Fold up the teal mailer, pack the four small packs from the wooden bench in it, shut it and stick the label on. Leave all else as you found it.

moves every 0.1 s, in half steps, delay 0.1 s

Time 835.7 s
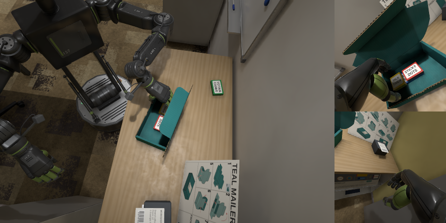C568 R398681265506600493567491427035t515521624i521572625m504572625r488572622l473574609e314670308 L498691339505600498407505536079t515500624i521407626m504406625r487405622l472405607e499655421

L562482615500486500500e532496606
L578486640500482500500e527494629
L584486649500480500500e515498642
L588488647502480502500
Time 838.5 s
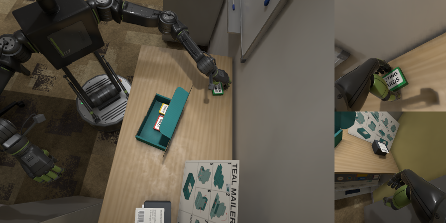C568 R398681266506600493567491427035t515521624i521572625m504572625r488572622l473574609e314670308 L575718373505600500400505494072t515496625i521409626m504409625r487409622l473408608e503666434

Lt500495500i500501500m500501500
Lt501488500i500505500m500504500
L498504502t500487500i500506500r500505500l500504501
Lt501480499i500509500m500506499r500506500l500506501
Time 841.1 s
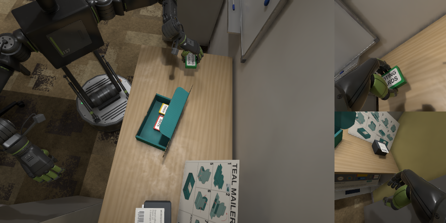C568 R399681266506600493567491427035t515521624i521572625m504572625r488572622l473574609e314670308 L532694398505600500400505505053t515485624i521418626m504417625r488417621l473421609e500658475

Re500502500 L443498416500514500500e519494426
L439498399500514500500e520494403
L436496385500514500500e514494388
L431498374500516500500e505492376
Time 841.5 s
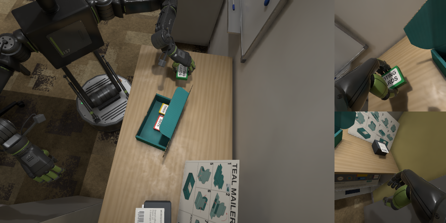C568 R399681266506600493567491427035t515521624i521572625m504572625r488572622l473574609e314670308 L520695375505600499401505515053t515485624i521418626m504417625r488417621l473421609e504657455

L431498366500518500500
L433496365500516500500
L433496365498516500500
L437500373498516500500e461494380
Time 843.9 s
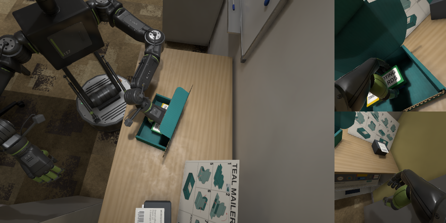C568 R398681265506600493567491427035t515521624i521572625m504572625r488572622l473574609e315671308 L495709315505600498408505538064t515491625i521412626m504412626r488412622l473414609e487663401

Lt500506500i500498500m500498500r500498500l501496500
Ll500498499
hold
hold
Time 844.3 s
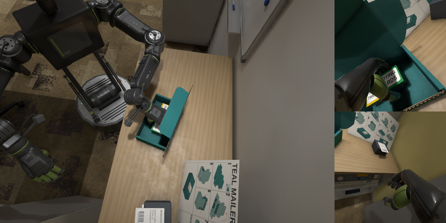C568 R398681266506600493567491427035t515521624i521572625m504572625r488572622l473574609e315671308 L495709315505600498408505538072t515497625i521410626m504410626r488410622l473409609e487663401

L501466504l499500500
L495436507l500501501e501464504
L477426515
L458428524l501500500
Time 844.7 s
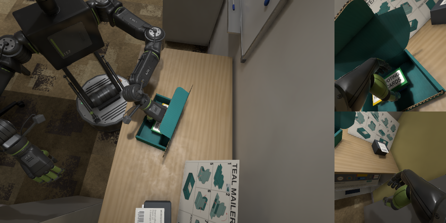C568 R398681265506600493567491427035t515521624i521572625m504572625r488572622l473574609e315671308 L493698316505600498408505538072t515497625i521410626m504410626r488410622l472409609e488657401

L445428520l500499500
L442434515
L461460509
L489486505
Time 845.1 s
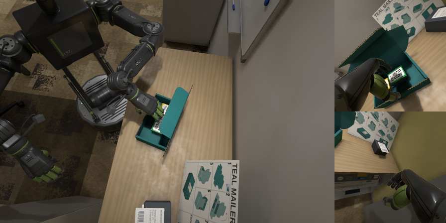C568 R398681265506600493567491427035t515521624i521572625m504572625r488572622l473574609e315671308 L482686319505600498408506538072t515497625i521410626m504410626r488410622l472408608e487652400

hold
L502498502
B500499501
B500495508
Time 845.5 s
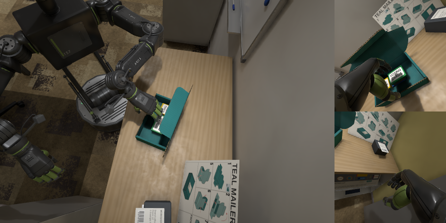C568 R398681265506600493567491427035t515521624i521572625m504572625r488572622l473574609e315671308 L482686319505600498408505538072t515497625i521410626m504410626r488410622l473409609e486651400

B501487520
B502478535
B504469548
B505462557
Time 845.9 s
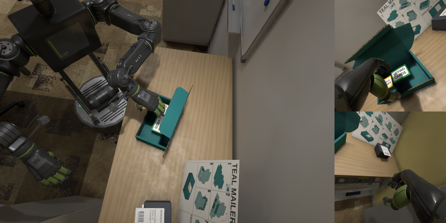C568 R408681263507600494574491434035t515521624i521572625m504572625r488572622l473574609e320671296 L485686324505600498404505529072t515497625i521410626m504410626r488410622l473409609e481651405

B505457565
B506455570
B506454571
B506455569
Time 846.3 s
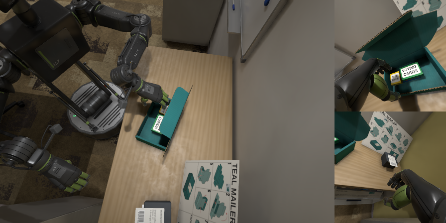C568 R424681258508600495585491448035t515521624i521572625m504572625r488572622l473574609e330671279 L489685333505600500401505511072t515497625i521410626m504410626r488410622l473409609e473651411

B506458565
B505463558
B504470547
B502478534
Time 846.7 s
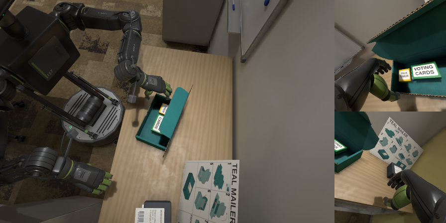C568 R443681257508600497593491465035t515521624i521572625m504572625r488572622l473574609e348671259 L493686343505600501400505492072t515497625i521410626m504410626r488410622l473409609e461651417

B501487521
hold
hold
hold
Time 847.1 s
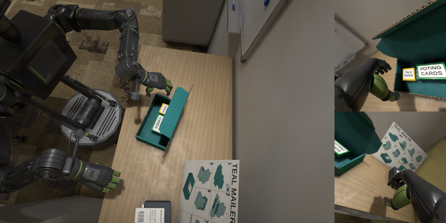C568 R448681258509600497595491470035t515521624i521572625m504572625r488572622l473574609e355671253 L494686346505600501401505487072t515497625i521410626m504410626r488410622l473409609e457651419

hold
hold
R528478516520518489500t500498500i500503500m500503500r500503500l500503500 L528472533477500499500t500493500i500507500m500508500r500508500l500509501
R564458537542538476500 L559446571451502499500t500489500i500510500m500512500r500512500l500512501
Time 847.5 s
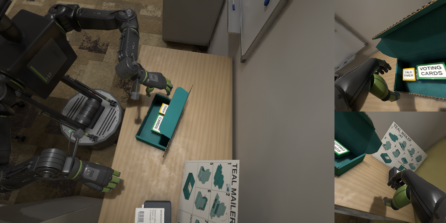C568 R451679259512599503593490464036t515521624i521572625m504572625r487573622l473575609e357671254 L496683348506600494401505487069t515495625i521412626m504412626r488412622l473411609e457651423

R588446554555548469500i500502500m500502500 L583432596434502498500t500490500i500510500m500512500r500512500l500511500
R594444555560554466500 L589430595430502497500t500490500i500511500m500511500r500510500l500508499e487530636
R591454539559552469500 L583442572434502496500t500491500i500505500m500505500r500505500l500503500e481532607
R582470521551544472500t500501500r500498500l500498500 L572462539442500496500t500497500i500505500m500504500r500504500l500502500
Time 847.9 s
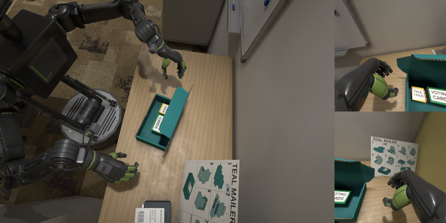C568 R472668271541585534570495429039t515520624i521574625m504575625r487575622l473577609e372673260 L514669365507585447401500487042t515482625i521425626m504426626r488426622l473424609e455658452

R576494502537526473500t500507499i500497500m500498500 L565488506454500496500t500497500m500501500
R567514487525510474500t500501500i500499500m500499500 L557512481464500496500t500496499i500505499m500502499r500501500
R557526481517502476500t500508499i500496500m500498500 L550522468472498496500t500498500i500501500m500500499
R548524483512500481500t500498500i500499500 L541522471479498497500
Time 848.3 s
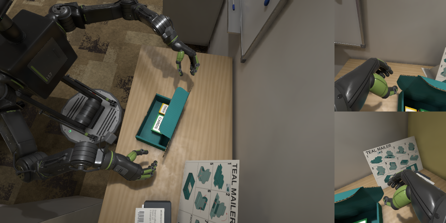C568 R489669270559566546561501420034t515524624i521572625m504573625r487573622l473575609e379679265 L528670362509566425401499487035t515478624i521429625m504428625r488427622l473425609e455666453

R526514490506500489500 L520514481i500499500m500499500
Ri500501500 L505504495496500499500
hold
hold
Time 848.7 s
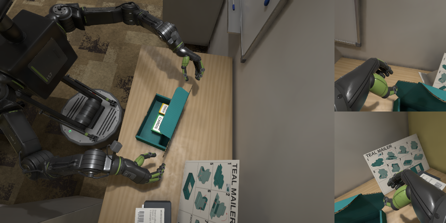C568 R492671269563562548561500420035t515522624i521572625m504572625r487573622l473575609e380681266 L531672360509561422401499488036t515479625i521428625m504427625r488427622l473425609e455668451

hold
hold
L498498498
L496498499
L496498499
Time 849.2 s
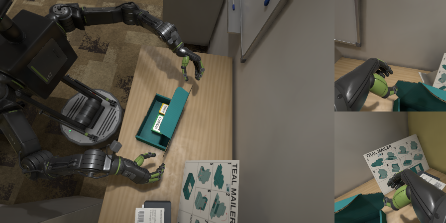C568 R493671269563562547561500420035t515522624i521572625m504572625r487573622l473575609e380681266 L531672360509561422401499487036t515479625i521428625m504427625r488427622l473425609e455668450

hold
hold
R509508521503500497500t500503500i500498500m500499500r500497500l500497500e503504505 L491508479498500498500t500496499i500501500r500502500l500503500
R517518541505500495500t501512498i500493499m500497499r500495500l500495500 L484518456494498499500t501487497i500506499m500502500r500505500l500505500
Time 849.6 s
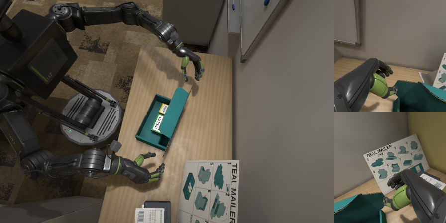C568 R493671271563561548560500420034t515522624i521572625m504572625r488572622l473574609e380681267 L531673358510561421401500487036t515478625i521428625m504427625r488428622l473425609e456669450

R521522549503500495500t500504500i500496500m500495500 L481522449494498499500t500496500i500505500m500504501
R520520543503500495500t500506499i500496499m500498499r500495500l500495500 L482520455494500499500t500498500i500504500r500505500l500505500
R510510528t501516496i499491498m500495499r500495500l500495500 L488508474496500499500t499500501i500503500m500505500r500505500l500505500
Rt500501501i500496500m500501500r500495500l500495500 L494500491i500504500m500506499r500501500l500505500
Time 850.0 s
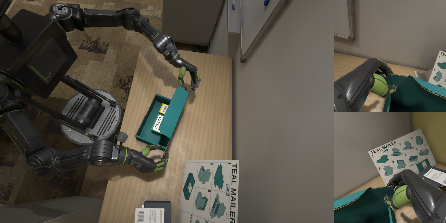C568 R498676279565558549561500420017t516533622i521564624m504568624r487566622l473568609e383685270 L528677349510558419401499487024t515472624i521434625m504432626r488434622l472432609e456672445

Rt499497502i500499501m500502501r500501500l500495500 Lt500497500i500504500r500499500l500505500
Rt499495502i500500501l500494500 Lt500497500i500504500m500505500l500505500
Rt500501501i500497501l500494500 Lt500497500i500504500m500499500l500505500
Rt500503500i500496500l500494500 Lt500497500i500504500l500505500
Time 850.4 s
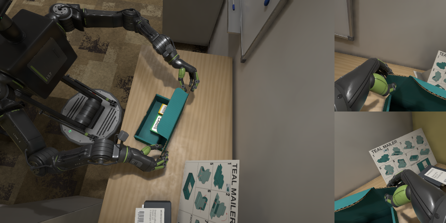C568 R497676279565558549561500420018t515532624i521561625m504569625r487567622l473561610e383685270 L527677348510558419401499487016t515469624i521439625m504436625r488433622l472438609e456672445

Rt500504500i500495500l500494500 Lt500497500i500504500l500505500
Rt500504500i500495500l500494500 Lt500497500i500504500l500505500
Ri500495500 Lt500497500i500505500l500505500
Rt500503500i500495500 Lt500497500i500499500
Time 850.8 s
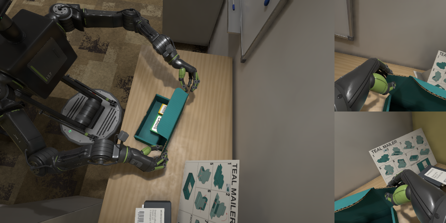C568 R497676279565558549561500420011t515536624i521555626m504569625r487567622l473554610e383685270 L528677348510558419401499487012t515465624i521443626m504434625r488433622l472445609e456672445

R498498500t500502499i500496499m500499500r500499500l500502500 Lt500497500
Rt502518493i499491496m500495499r500497499l500506500 Lt500497500i500498500
Rt504532484i499484492m500491497r500495499 Lt500493498i500506499m500502500r500501500l500496500
Rt506537478i499480489m500490496r500495498 Lt502482492i499514495m500506498r500503499
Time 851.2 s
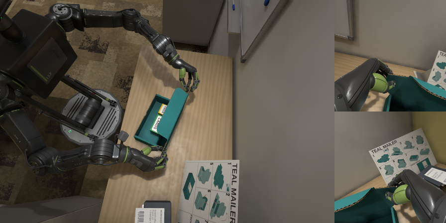C568 R498676279565558549561500420004t515540623i521553625m504566625r487565621l473557610e383685270 L528677348510557419401499487009t515462624i521441626m504434625r488433622l472446609e456672445

Rt505533480i498479488r501495498 Lt504470484i498521492m500509497r500505499
Rt505533481i497476488m500495499r501494498l500499500 Lt505467480i498522489m500509496r500505498
R498496498t506532482 Li500523489m500508497r500504499
R496496499500504500500t506532481i498474487r500495499l500498500 L497500505500496500500i502524488l500501500
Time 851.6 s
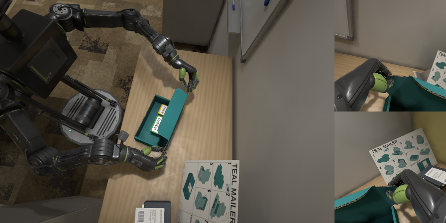C568 R498676279565558550561500421000t515544622i521554625m504560623r488564621l473558610e383685270 L527677348510558419401499487000t514455621i521445625m504439624r487437621l472443609e456672445

R489498506500524500500t506533481i498473486m501495498l500498500 L489500505500476500500m500508497
R480500513500546500500 L477500505500454500500t506469482i497524488r500503499l500502500e503502485
R474500522500554500500 L466500505500444500500i498524488
R474500528500554500500i497475487r501494498 L463500500500444500500
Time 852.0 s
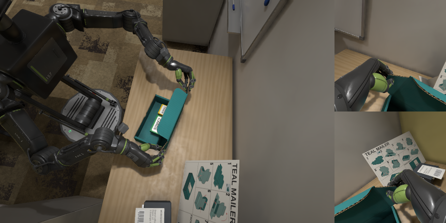C568 R495676281574558534541500409000t515543623i521553625m505560623r488565621l473556610e383687271 L525677349528557423406500465000t515455622i522446625m504439624r487437620l472444609e456673444

R479498533500546500500 L461500492500454500500
R483498536500534500500e531500530 L462500488500466502500
R492498528500518500500 L475500487500482502500m501510496
Rt506532481i497473485r500494498
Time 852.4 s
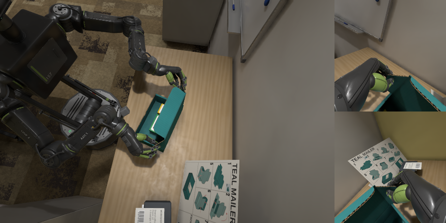C568 R491676285582557508510500400000t515545622i522554626m505560623r488564621l473556610e390689278 L518677348552557437423500437000t515454621i521445626m504439624r487438620l472445609e457674433

R503498512 Lt506471482i498526487m500510495r501502500
hold
hold
hold
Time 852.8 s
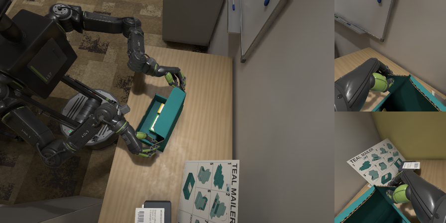C568 R491676286582557507509500400000t515545622i521555626m505560623r488563621l473556610e390689279 L518677348552558437423500436000t515454622i522445626m504439624r487438620l472445609e457674433

R491498525501504494500t506528484i498476488 L482500482495502497500t505473485i498523489m501509496
R482500537501510487500t505524488i498479490m500497499r500496499 L471500472490502494500t504478489i498520491m501507497r500500501
R485504542500512482500t504520490i498480491m500499499r500498500 L466504469485500489500t504482491i498519492m500505498
R494506538500510473500t503517492i498481492 L469508472480498484500t503484492i500518492m500501500r500501500e495524489
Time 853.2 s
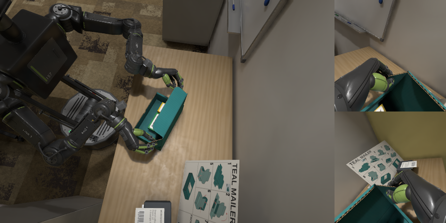C568 R488676289586552502502500400000t516545622i522555626m505559622r488561620l473556610e390691280 L515677346555552435424500435000t516455622i519443626m504442623r488438621l472445609e457675432

R499508533501508469500t502515493i497482492m499500500l500499499 L472510477475496481500t503484493i502518493m500498501e492532493
R500508529499508469500t502514494 L478510482475494479500t502484493i503517493m500499501e490538492
R501504522500502480500t502512495i498482493m500501501l502499500 L482504483482498485500t498485493i499517493e494522491
R503500516i498482493l502501500 Lt498486494
